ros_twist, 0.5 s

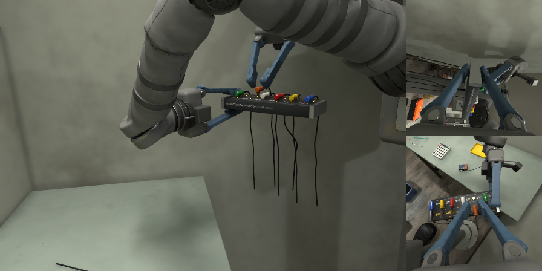R 327 271 313, -9 64 -77, 99 14 0, 18. L 382 290 264, -6 -100 4, 2 4 100, 24. Camera -161 899 417, 71 -65 -28, -69 -73 -5

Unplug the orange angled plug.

right_twist: {linear: {x: 0.000, y: 0.000, z: 0.000}, angular: {x: 0.00, y: 0.00, z: 0.00}}
right_gripper: {position: 0.018}
left_twist: {linear: {x: 0.043, y: -0.034, z: -0.016}, angular: {x: 0.00, y: 0.00, z: 0.00}}
left_gripper: {position: 0.000}
